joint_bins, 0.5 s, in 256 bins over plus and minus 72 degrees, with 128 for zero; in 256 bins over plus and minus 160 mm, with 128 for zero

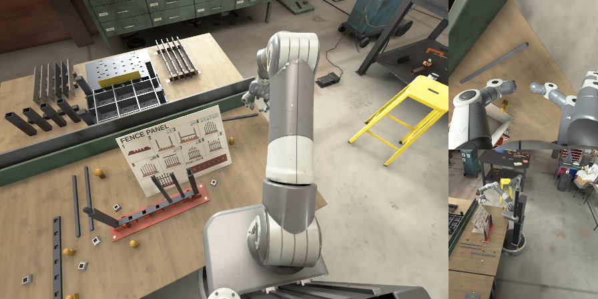R joints 13 55 -1 75 -13 62 87, 696 -146 107, -4 5 -100, -50 -87 -2, 24, tips 0 -25 158, 30 122 159, 0 23 160, -30 124 157. Torso joints 793. Base. Head -10 58. Camera 8 144 888, 52 -9 -85, -17 -98 0

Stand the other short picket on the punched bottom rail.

119 139 113 114 139 133 175 40 128 128 128 128 128 128 128 128 128 128 128 128 128 128 128 128 128 128
